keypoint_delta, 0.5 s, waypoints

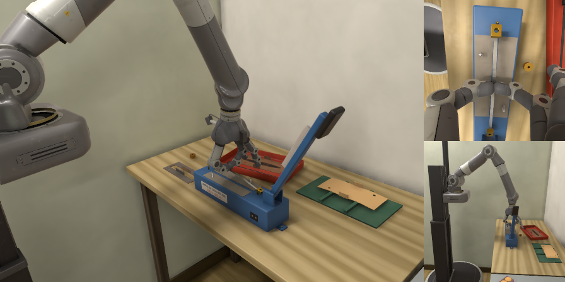R 16 484 947, -8 99 9, 77 0 63, 0, tips 0 -12 157, 30 100 174, 0 8 160, -30 100 174. Base. Camera 593, -3 38 93, 100 8 0

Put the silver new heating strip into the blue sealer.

R504511494483494524483493524t500502499i500501500m500497499r500500500
